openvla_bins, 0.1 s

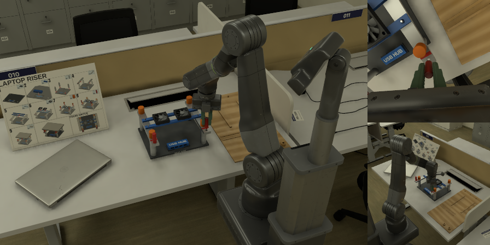R 92 -4 1754, 2 79 61, 99 5 -11, 15. Base. Camera 1213, -2 -79 -61

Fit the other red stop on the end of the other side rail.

128 128 128 128 128 128 20 128 128 128
